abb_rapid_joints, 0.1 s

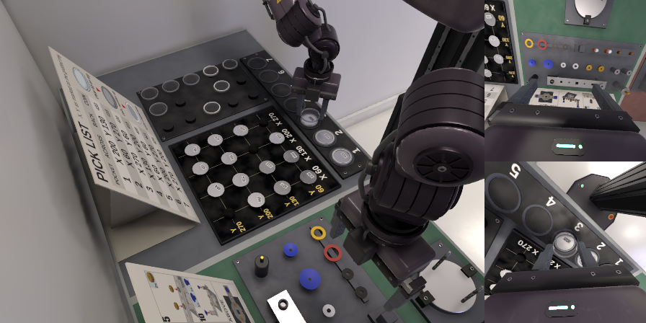R joints 50 47 -116 121 -49 -50 106, 176 -153 46, 0 0 -100, -71 71 0, 50. L joints 101 62 -117 113 -72 -2 139, 417 286 236, 0 0 -100, 0 100 0, 110. Torso joints 945. Base. Camera 658 396 742, -28 -55 -79, -88 47 -2
T_ROB_R: MoveAbsJ [50.3,47.2,-115.8,121.1,-48.8,-49.9,106.1], vmax, fine, tool0;
T_ROB_R: g_MoveTo 49.9;
T_ROB_L: MoveAbsJ [101.4,62.2,-116.8,113.0,-72.5,-1.5,139.4], vmax, fine, tool0;
T_ROB_L: g_MoveTo 110.0;
Set_torso [944.6];
Set_base [0.0,0.0,0.0];

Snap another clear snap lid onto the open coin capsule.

T_ROB_R: MoveAbsJ [50.2,47.1,-116.0,120.8,-48.2,-49.9,105.7], vmax, fine, tool0;
T_ROB_R: g_MoveTo 41.6;
Set_base [-0.1,-0.2,0.0];
